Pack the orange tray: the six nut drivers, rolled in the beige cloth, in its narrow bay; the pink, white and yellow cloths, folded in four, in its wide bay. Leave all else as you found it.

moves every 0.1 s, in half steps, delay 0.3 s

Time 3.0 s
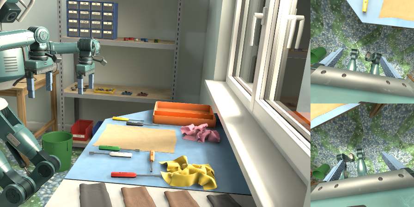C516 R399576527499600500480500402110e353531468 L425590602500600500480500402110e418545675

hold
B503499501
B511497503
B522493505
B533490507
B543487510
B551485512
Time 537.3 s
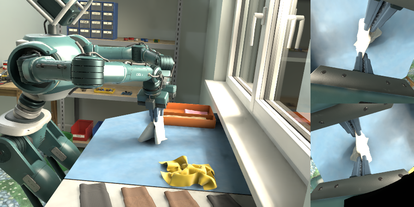C516 R508597533511593534596500471003e460537452 L514597552498600492404500529003e487542625

R520456545498494491500 L515456546498494491500
R522466549498492491500 L518466549498494491500
R525478559498492491500 L520478560498492491500
R528488569497492490500 L525488572500492490500
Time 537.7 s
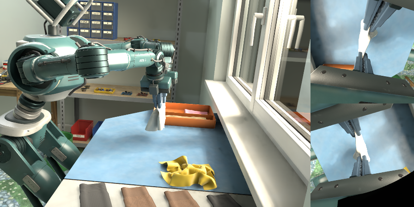C516 R511585539513593534597495475003e463530458 L516585559503600491403505525003e485535632

R529494578499492488500e531488570 L526492581499492488500
R531494584499492488500e527488575 L529494584499492488500
R531494584499494488500e525494579 L527494585497492490500
R530496583499494488500e521498577 L526496583498492491500
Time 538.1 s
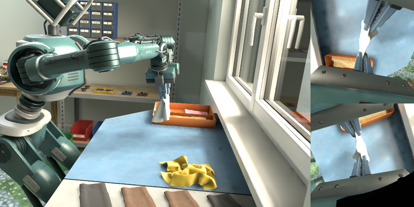C516 R517579552518593533597488481003e470528469 L521580572510599490403512520003e482534643

R527498578500494490500e517500575 L522498579500494490500
R525500572500494490500 L520502573501496492500
R522502569498496491500 L521504570500496493500
R521502567500496493500 L521502567500494493500e469504539
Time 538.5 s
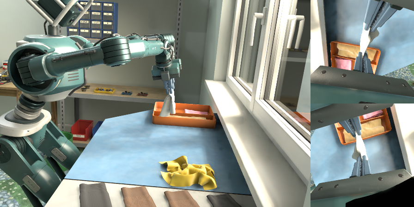C516 R524578571523592533597480486003e475526486 L527578590519598489403520513003e475535657

R521502567500496493500 L519502568500496493500e469502536
R520502565501496492500 L518502567500496493500
R518504564501498492500 L517504565500496493500
R518506559500498493500 L515504559500496493500
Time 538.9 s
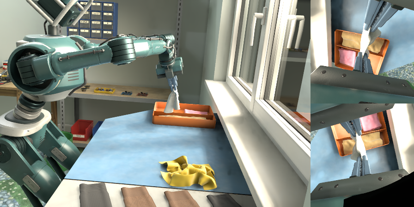C516 R529579586527590533596475490003e478528502 L532579606525596490404526510003e469537667

R511502537 L511502537
hold
hold
hold
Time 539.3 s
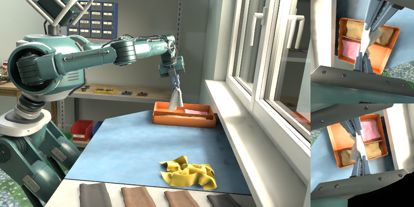C516 R533580599531589533595470492003e477531518 L535580618529595490405530508003e463539674

hold
hold
hold
hold
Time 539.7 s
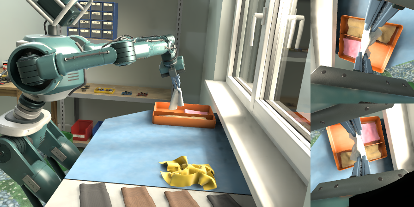C516 R534580602532589533595469492003e477531519 L536580621530595490405531507003e462539674

hold
hold
hold
hold
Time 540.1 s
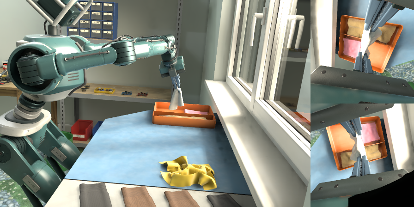C516 R534580602532589533595469492003e477531519 L536580621530595490405531507003e462539674

hold
hold
hold
hold
